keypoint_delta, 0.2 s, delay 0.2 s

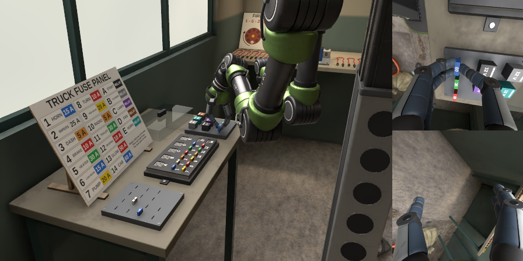R 282 571 1520, -12 78 61, -31 -61 73, 126, tips 0 -75 146, 12 74 147, -12 74 147. L 89 524 1223, 10 99 -4, -92 11 37, 3, tips 0 9 144, 12 -10 146, -12 -11 146. Base. Camera 572, 0 41 91, 100 0 0

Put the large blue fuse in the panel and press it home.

R500500500500500500500500500i500500500m500500500 L494473487504500499496501502t500478488i500518491m500517492
